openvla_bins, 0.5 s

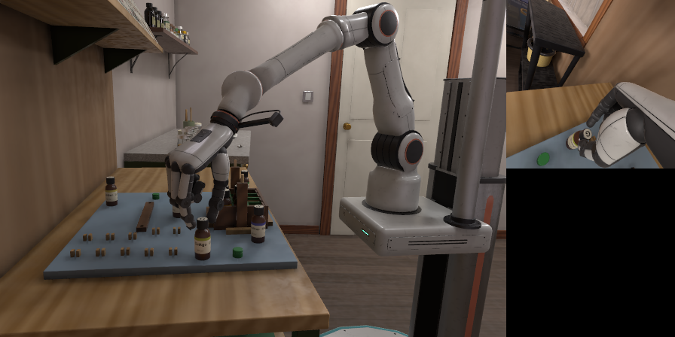R -107 100 752, -3 98 21, -70 13 -70, 15, tips 22 40 177, 22 92 178, 9 62 105, -14 58 94, -30 56 84. Base. Camera 365, 2 -98 -21

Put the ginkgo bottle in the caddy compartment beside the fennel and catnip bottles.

128 131 128 128 128 128 9 127 133 128 128 123 128 128 128 128 128 128 128 128 128 128 128 128 128
